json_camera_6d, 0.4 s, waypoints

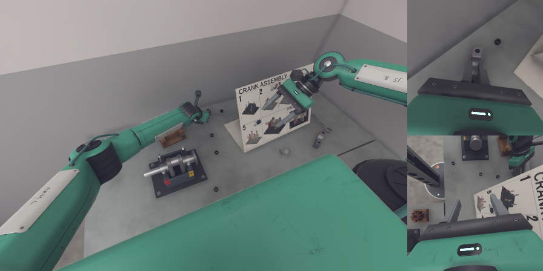R 249 -72 601, -55 60 57, -44 -80 41, 72. L 5 -110 889, 33 -7 94, 88 39 -28, 13. Base. Head -22 54. Camera 684, 0 -59 -81
{"right": {"position": [0.249, -0.072, 0.601], "rotation": [-0.705, 0.028, -0.709, -0.443, -0.798, 0.409], "gripper": 0.072}, "left": {"position": [0.005, -0.110, 0.889], "rotation": [0.352, -0.916, -0.193, 0.877, 0.394, -0.275], "gripper": 0.013}, "base": [0.000, 0.000, 0.000], "head": [-0.384, 0.942]}

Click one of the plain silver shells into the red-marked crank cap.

{"right": {"position": [0.249, -0.073, 0.604], "rotation": [-0.705, 0.026, -0.709, -0.443, -0.797, 0.410], "gripper": 0.072}, "left": {"position": [0.005, -0.110, 0.891], "rotation": [0.357, -0.917, -0.177, 0.877, 0.395, -0.274], "gripper": 0.014}, "base": [0.000, 0.000, -0.001], "head": [-0.385, 0.942]}
